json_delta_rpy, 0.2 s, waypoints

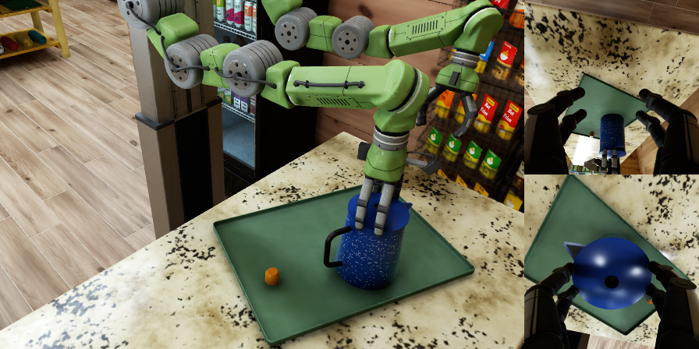R 688 -144 171, 4 1 -100, 26 -97 0, 103, tips 19 -59 148, 18 60 148, -18 59 148, -18 -59 148. L 647 215 192, 3 -34 -94, 100 8 0, 77, tips 18 47 147, 18 -46 147, -18 -46 147, -18 46 147. Base. Camera 962 -796 730, -54 60 -59, 74 68 2

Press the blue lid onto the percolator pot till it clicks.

{"right": {"position": {"x": -0.4, "y": 0.1, "z": -8.1}, "rotation": {"roll": 0.0, "pitch": 0.3, "yaw": 0.0}, "grip": 0.70, "thumb": {"thumb_x": -1.4, "thumb_y": 29.9, "thumb_z": -0.5}, "index": {"index_x": 1.0, "index_y": -46.0, "index_z": -3.0}, "middle": {"middle_x": 1.0, "middle_y": -45.5, "middle_z": -3.0}, "ring": {"ring_x": 1.0, "ring_y": 45.0, "ring_z": -3.0}}, "left": {"position": {"x": 1.3, "y": 0.0, "z": -0.6}, "rotation": {"roll": 0.0, "pitch": 0.1, "yaw": 0.0}, "grip": 0.62, "thumb": {"thumb_x": 0.0, "thumb_y": 0.3, "thumb_z": -0.8}, "index": {"index_x": 0.0, "index_y": -1.0, "index_z": -0.5}, "middle": {"middle_x": 0.0, "middle_y": -1.0, "middle_z": -0.5}, "ring": {"ring_x": 0.0, "ring_y": 1.0, "ring_z": -0.5}}, "base": {"forward": -0.2, "left": 0.6, "turn_left": 0.0}}
